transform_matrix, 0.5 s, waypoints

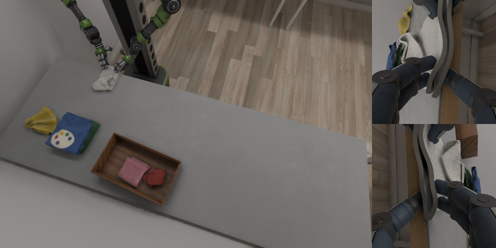R 278 -44 795, 81 53 -26, 31 0 95, 3, tips 0 -13 147, 12 7 148, -12 8 148. L 279 47 794, 80 -53 -27, -31 0 -95, 3, tips 0 13 147, 12 -5 148, -12 -9 148. Base. Camera 894 734 1835, -33 -9 -94, -28 96 1
right matrix: -0.504 0.310 0.806 0.278 0.848 -0.003 0.530 -0.044 0.167 0.951 -0.262 0.795; gripper: 0.003; thumb: 0.000 -0.013 0.147; index: 0.012 0.007 0.148; middle: -0.012 0.008 0.148
left matrix: -0.504 -0.314 0.804 0.279 -0.847 0.000 -0.531 0.047 0.166 -0.949 -0.267 0.794; gripper: 0.003; thumb: 0.000 0.013 0.147; index: 0.012 -0.005 0.148; middle: -0.012 -0.009 0.148
base: 0.000 0.000 0.000

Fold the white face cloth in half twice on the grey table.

right matrix: -0.503 0.307 0.808 0.278 0.848 -0.004 0.530 -0.044 0.166 0.952 -0.259 0.797; gripper: 0.000; thumb: 0.000 0.005 0.140; index: 0.012 -0.006 0.142; middle: -0.012 -0.005 0.143
left matrix: -0.504 -0.312 0.805 0.280 -0.848 -0.001 -0.531 0.047 0.166 -0.950 -0.264 0.797; gripper: 0.000; thumb: 0.000 -0.004 0.140; index: 0.012 0.005 0.143; middle: -0.012 0.003 0.143
